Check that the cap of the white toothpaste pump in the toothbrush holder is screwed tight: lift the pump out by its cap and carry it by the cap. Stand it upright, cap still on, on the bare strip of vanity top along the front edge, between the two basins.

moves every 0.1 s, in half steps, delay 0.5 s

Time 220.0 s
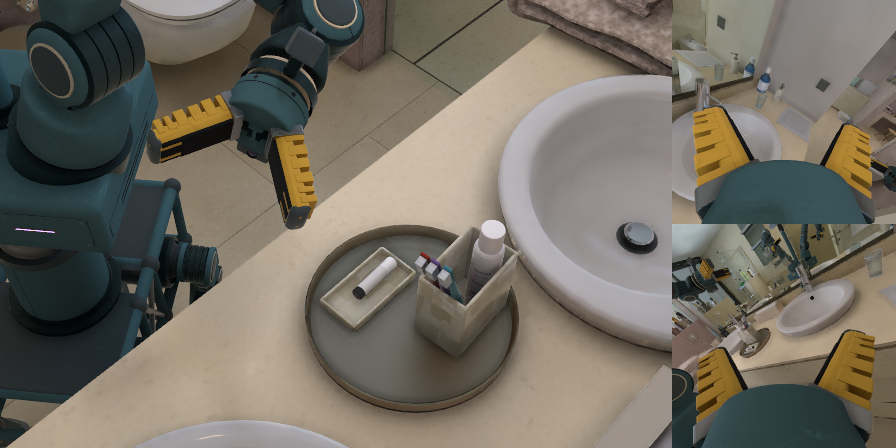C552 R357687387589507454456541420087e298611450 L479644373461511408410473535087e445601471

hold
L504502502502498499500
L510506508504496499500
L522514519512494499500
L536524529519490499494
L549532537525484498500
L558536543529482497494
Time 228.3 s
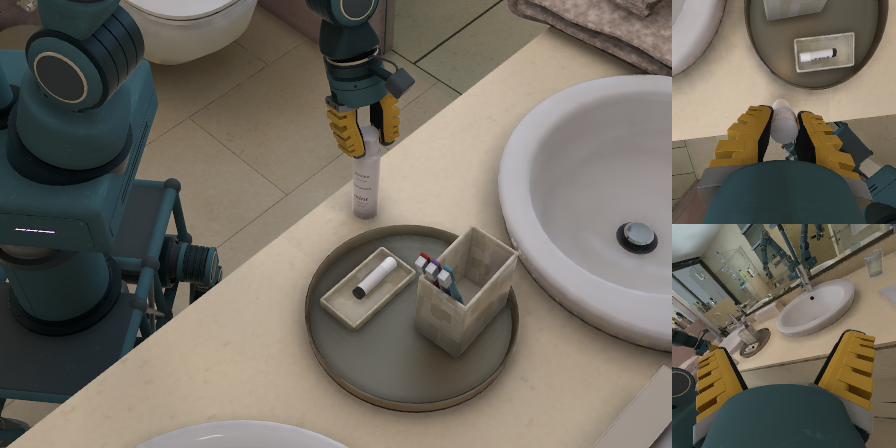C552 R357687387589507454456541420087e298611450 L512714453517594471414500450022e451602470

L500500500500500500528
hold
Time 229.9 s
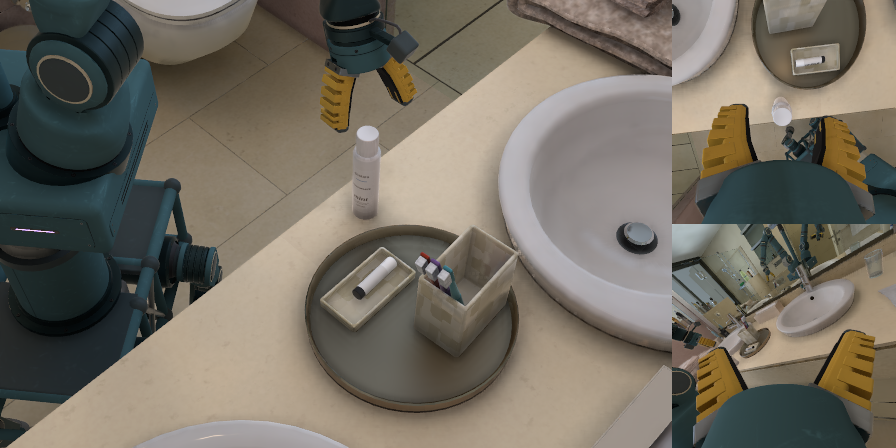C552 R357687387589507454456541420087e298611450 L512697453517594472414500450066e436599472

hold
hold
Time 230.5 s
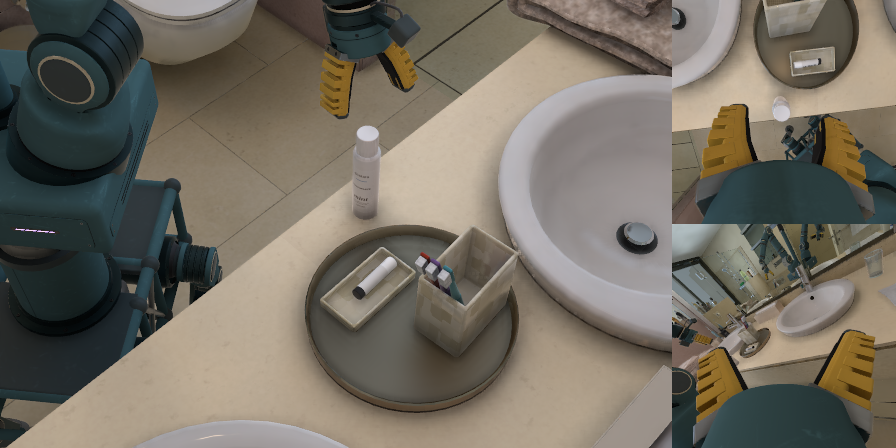C552 R357687387589507454456541420087e298611450 L512695453517594471414500450066e435599472

hold
hold
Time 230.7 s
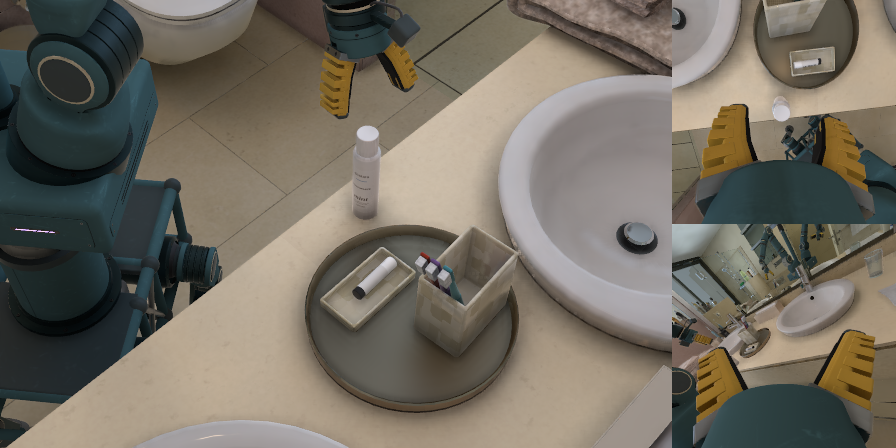C552 R357687387589507454456541420087e298611450 L512695453517594471414500450066e435599472

hold
hold
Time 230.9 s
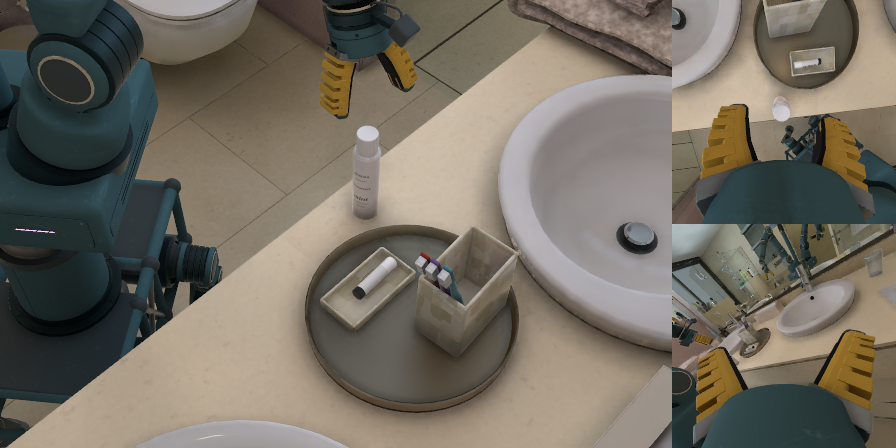C552 R357687387589507454456541420087e298611450 L512695453517594471414500450066e435599472

done
